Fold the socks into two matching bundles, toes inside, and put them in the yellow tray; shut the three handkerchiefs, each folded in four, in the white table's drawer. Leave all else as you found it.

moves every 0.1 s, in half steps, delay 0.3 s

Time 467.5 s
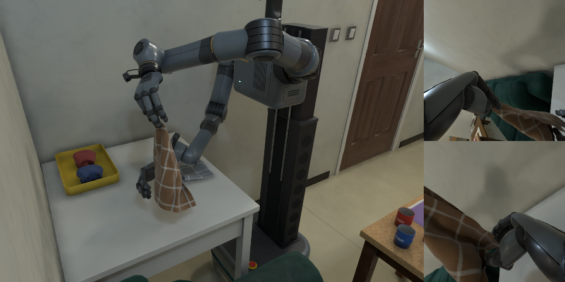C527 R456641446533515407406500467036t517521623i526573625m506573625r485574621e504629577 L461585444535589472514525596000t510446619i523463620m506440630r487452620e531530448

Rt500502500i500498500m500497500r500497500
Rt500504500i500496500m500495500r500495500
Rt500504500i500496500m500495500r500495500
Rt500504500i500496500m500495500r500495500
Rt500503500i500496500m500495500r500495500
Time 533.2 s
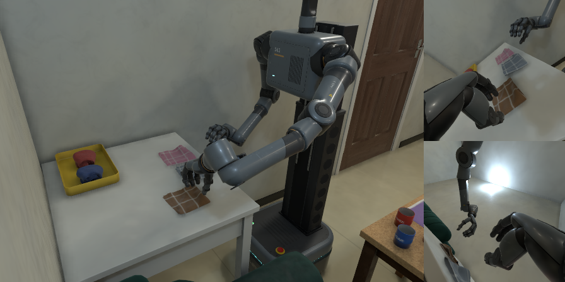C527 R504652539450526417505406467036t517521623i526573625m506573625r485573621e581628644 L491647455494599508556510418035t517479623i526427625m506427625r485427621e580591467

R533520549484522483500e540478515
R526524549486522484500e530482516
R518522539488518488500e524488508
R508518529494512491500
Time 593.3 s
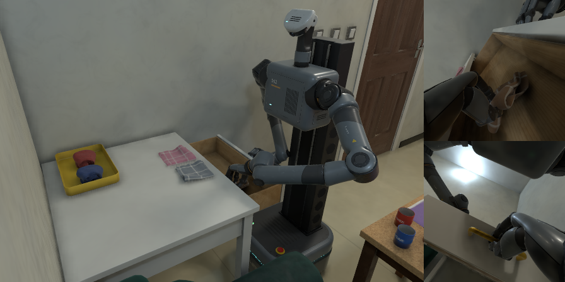C527 R550696572433519428483402490000t517545621i524555624m506547623r487548620e584646669 L526696526471596499555515418000t517470623i523454623m506453624r487453621e620628459

L504504493498500499500
L505506491497500498500
L504506490
L503504492498500499500
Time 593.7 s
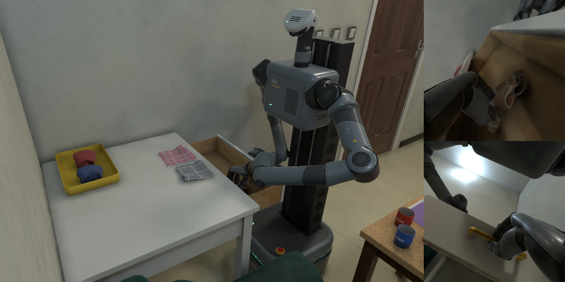C527 R550696572433519428483402490000t517545621i524554624m506547623r487548620e584646669 L527697524472596497555513417000t517470623i523454623m506453624r487453621e621628459

L504506493498500496500
L504506493
L503504492498500499500
hold
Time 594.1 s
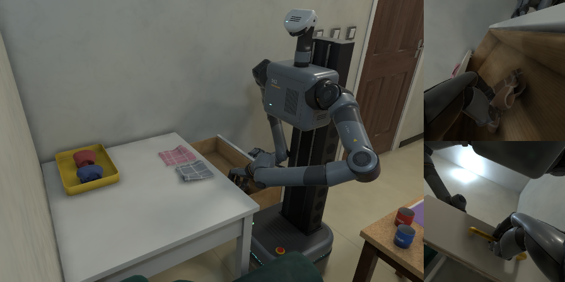C527 R550696572433519428483402490000t517545621i524555624m506547623r487548620e584646669 L527699522474596495555511417000t517470623i523454623m506453624r487453621e621627459

hold
L502500501
hold
Lt501483495i499507497m500504498r500499501
L502498497t501492498i500496501m500494500r499490502
L503498495t500503500i502481502m500485501r498483501
L504498493t500509501i502473502m500473502r498481500
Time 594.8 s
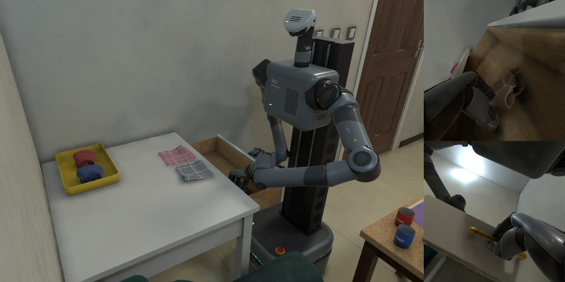C527 R550696572433519428483402490000t517545621i524554624m506547623r487548620e584646669 L528699521474596494555510417000t517470623i523454623m506453624r487453621e621627459

L504496493t500512501m500478500r498481500
L504496493t500509501i501486499m500487499r499489499
L503498495t500503500
L503498495
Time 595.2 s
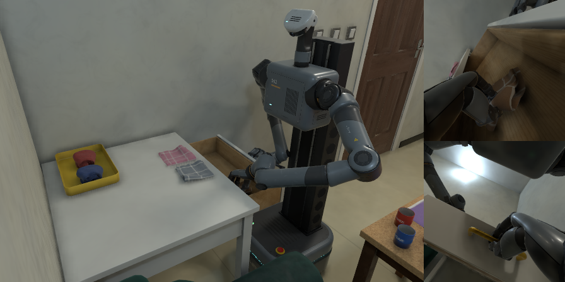C527 R550696572433519428483402490000t517545621i524554624m506547623r487548620e584646669 L528699520474596494555510417015t517472623i525440626m506439625r486438622e622627459

L503494495r500499500
L503488495
L503480495
L505470496
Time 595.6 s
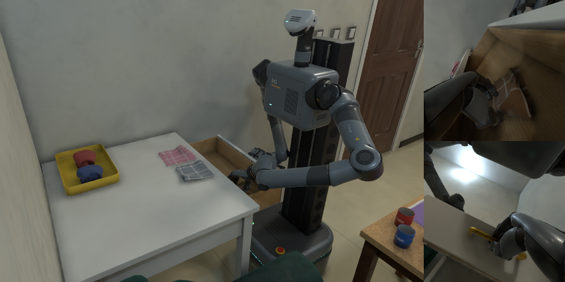C527 R550696572433519428483402490000t517545621i524554624m506547623r487548620e584646669 L529699519474596494555510417037t517480624i526427625m506426625r485427621e623625458

L504462498
L501452498
L501442498
L503430499e501458487
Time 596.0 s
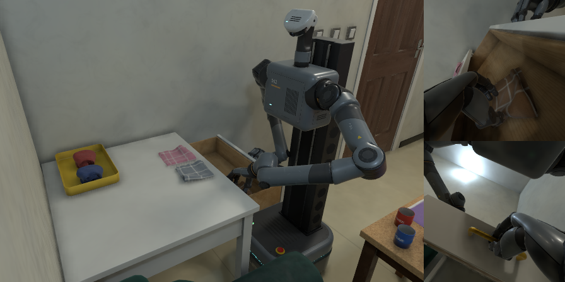C527 R550696572433519428483402490000t517545621i524555624m506547623r487548620e584646669 L530693518474596494555510417037t517480624i526427625m506426625r485427621e624622457

L502420501
L501414503
L502418501
L502428501
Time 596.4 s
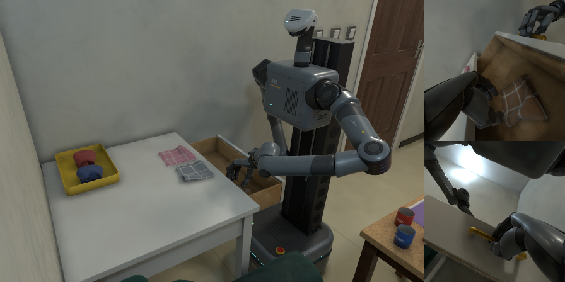C527 R550696572433519428483402490000t517545621i524554624m506547623r487548620e584646669 L530680517474596494555510417037t517480624i526427625m506426625r485427621e625613454

L502448501
L502474501
L500494500
hold
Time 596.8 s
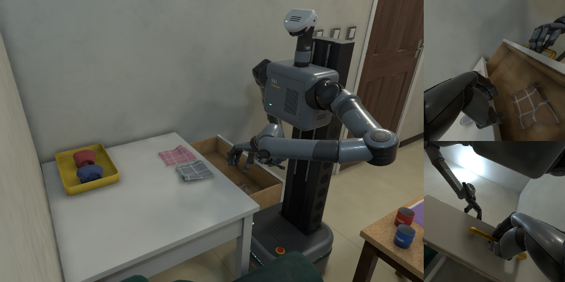C527 R550696572433519428483402490000t517545621i524555624m506547623r487548620e584646669 L530664517474596494555510417037t517480624i526427625m506426625r485427621e626607453

hold
L487494499501502498500t500504500i500497500m500497500r500496500
L469488500500504496500
L452484501500504493500
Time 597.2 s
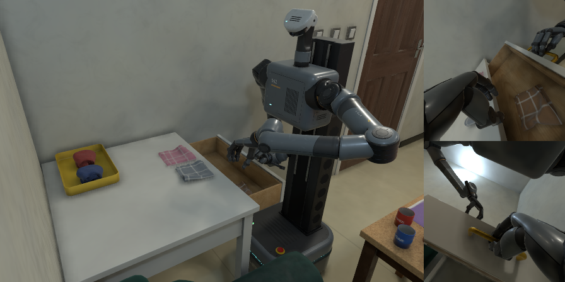C527 R550696572433519428483402490000t517545621i524554624m506547623r487548620e584646669 L530661517474596494555510417037t517480624i526427625m506426625r485427621e626606452

L441482501501506491500r500499500
L435484502502506489500
L432488503502506489500
L431492505501506491500
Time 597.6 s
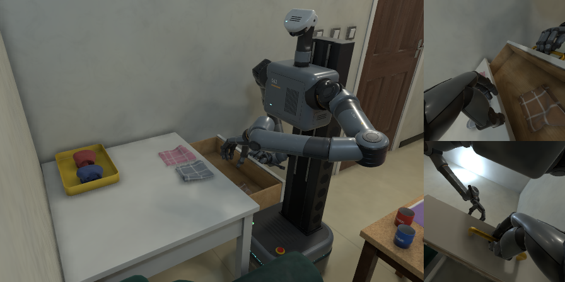C527 R550696572433519428483402490000t517545621i524554624m506547623r487548620e584646669 L520658517479598496552507415043t517483624i526424625m506423625r485423621e614610452

L433496506500506493500
L432500507500504493500
L434504508500504493500
L434506508500504493500
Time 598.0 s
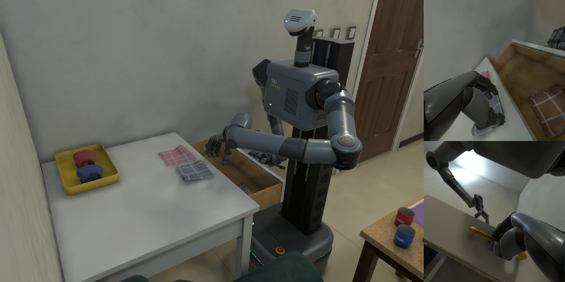C527 R550696572433519429483402490000t517545621i524554624m506547623r487548620e584646669 L505657518487599497548504413043t517483624i526424625m506423625r485423621e596613456

L435510509500504493500
L441522508500504493500
L451532507500504493500
L468534506500502496500
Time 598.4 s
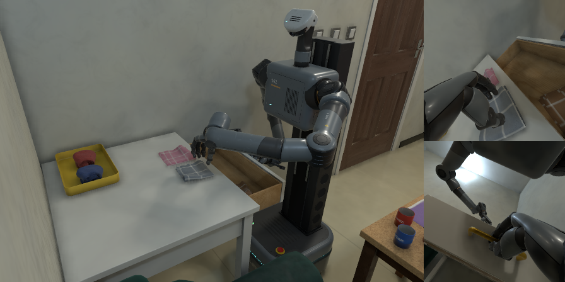C527 R550696572433519429483402490000t517545621i524554624m506547623r487548620e584646669 L492658520492600498546502411043t517483624i526424625m506423625r485423621e584614461

L485530502
L496518500500500500500
hold
hold
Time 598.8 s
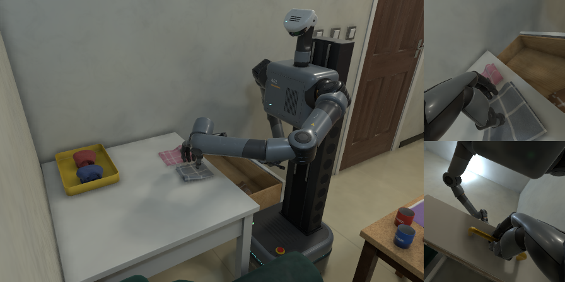C527 R550696572433519428483402490000t517545621i524554624m506547623r487548620e584646669 L483665521498600499544500410043t517483624i526424625m506423625r485423621e572616468

hold
L503508499
L503524499
L500528500
L500516500
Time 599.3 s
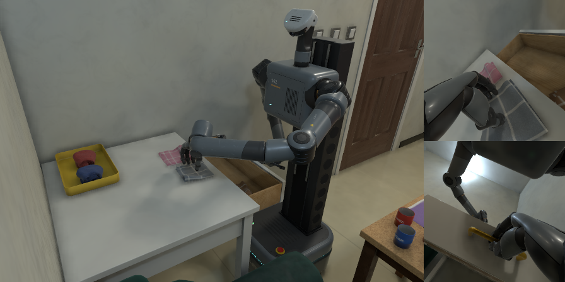C527 R550696572433519428483402490000t517545621i524554624m506547623r487548620e584646669 L482667521498600498544500410043t517483624i526424625m506423625r485423621e572617469

hold
Li500499500
L500504500
hold
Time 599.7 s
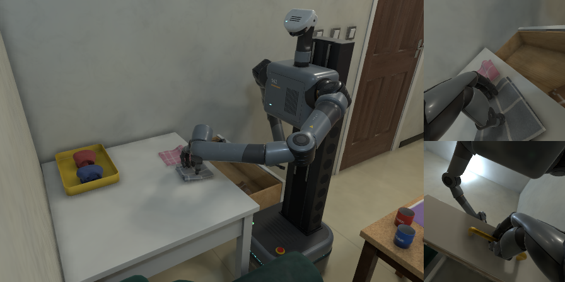C527 R550696572433519428483402490000t517545621i524554624m506547623r487548620e584646669 L483671521498600499544500410043t517483624i526424625m506423625r485423621e572619470

hold
L501502498500500500500i500498500
hold
Li500498501
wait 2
L506502494
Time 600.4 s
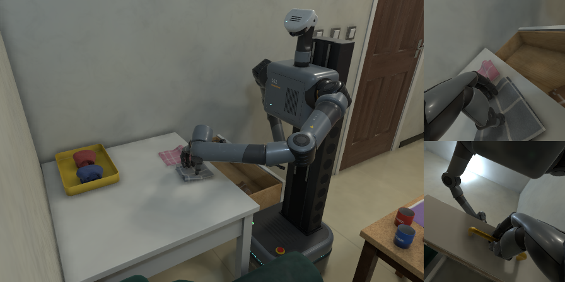C527 R550696572433519428483402490000t517545621i524554624m506547623r487548620e584646669 L483671521497600499544500410043t517483624i526424625m506423625r485423621e572619470

Rt504525487i499483492 L511502483
L519502469
L528502454500498500500
L535502447i500502499
L536502445498498499500
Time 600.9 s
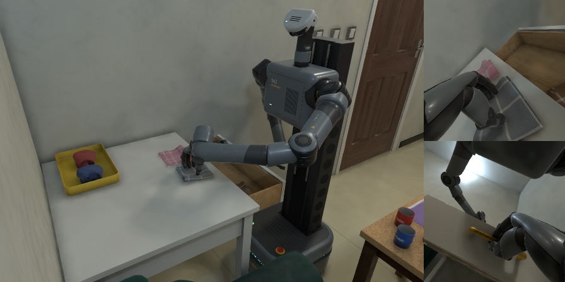C527 R550696572433519428483402490000t517545621i524554624m506547623r487548620e584646669 L485671518497600499544501410045t517483624i526421625m506423625r485423621e575619468

L535502444498496499500i500503499
L535502444
L535502444
L534502446498498499500i500502500
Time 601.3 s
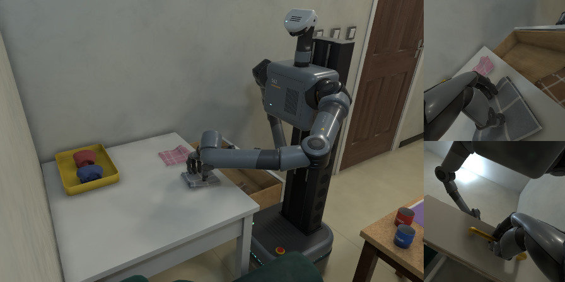C527 R550696572433519428483402490000t517545621i524554624m506547623r487548620e584646669 L492671506497600499546501411044t517483624i526422624m506423625r485423621e584619462

L534502446
L535502444500498500500
L535502444500496500500
L536502445
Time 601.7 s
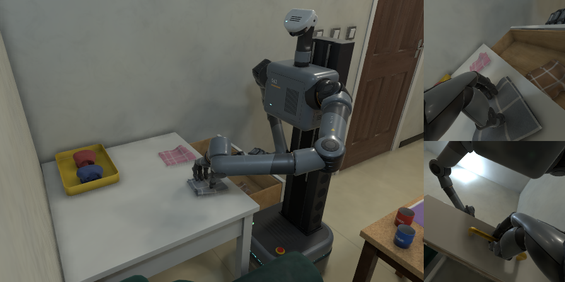C527 R550696572433519428483402490000t517545621i524554624m506547623r487548620e584646669 L499671495497600499547500412044t517483624i526423624m506423625r485423621e593618458

L536502445498498499500
L534502446498498499500
L534502446i500501501
L535502444500498500500
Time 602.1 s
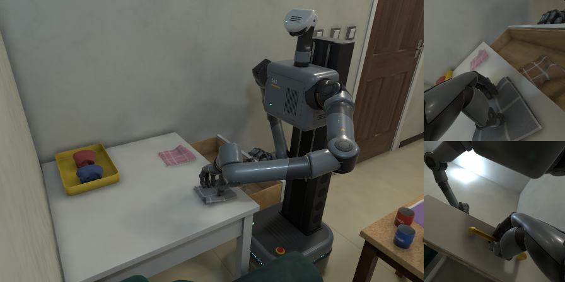C527 R550696572433519428483402490000t517545621i524554624m506547623r487548620e584646669 L505671484497600499549501413043t517483624i526423624m506423625r485423621e600617456

L536504445
L536504445498496499500i500502500
L532504449
L524504461
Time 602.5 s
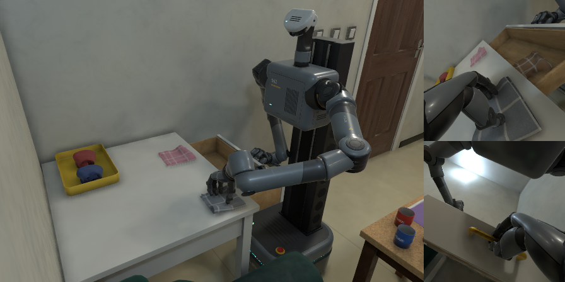C527 R550696572433519428483402490000t517545621i524554624m506547623r487548620e584646669 L512671473497600499550501413044t517483624i526423625m506423625r485423621e607615454

L516504474i500503499
hold
hold
L501502498
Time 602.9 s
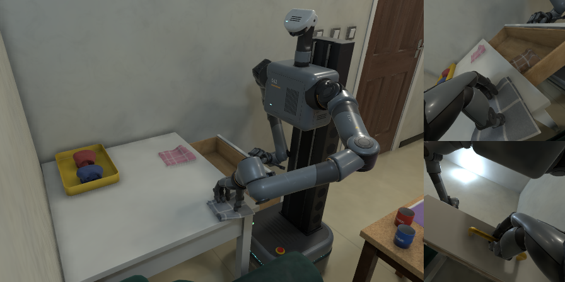C527 R550696572433519428483402490000t517545621i524554624m506547623r487548620e584646669 L518671463497600499551501414044t517483624i526423625m506423625r485423621e613614453

Li500501500
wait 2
L501488498502500501500t500502500i500498500m500498500r500498500
L504476498502500504500t500504500i500495500m500496500r500496500
L505464496508500510500m500496500
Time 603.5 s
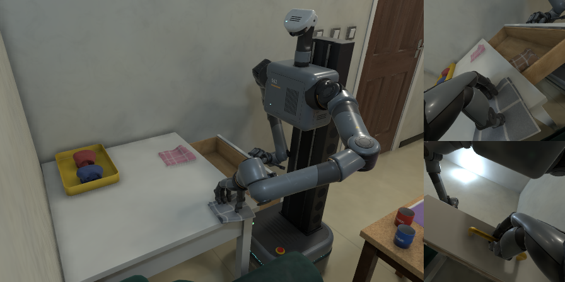C527 R550696572433519428483402490000t517545621i524554624m506547623r487548620e584646669 L519671463497600499551500414043t517483624i526424624m506423625r485423621e613613453

L507460493512500515500
L513464482516500519500
L519472474521498523500
L523482467523498524500
